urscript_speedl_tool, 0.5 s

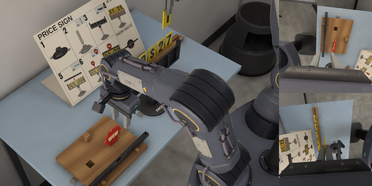R 101 789 1081, 0 100 0, 76 0 -65, 4. L -51 867 657, 0 100 1, -76 0 65, 34. Base. Camera 1086, 0 75 66, 100 0 0

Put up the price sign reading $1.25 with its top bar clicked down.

speedl(in_tool([-0.218, 0.081, 0.000, 0.00, 0.00, 0.00]), a=5) # right
rq_move(254) # right
speedl(in_tool([0.057, -0.018, 0.191, 0.00, 0.00, 0.00]), a=5) # left
rq_move(175) # left
set_base([0.000, 0.000, 0.000])
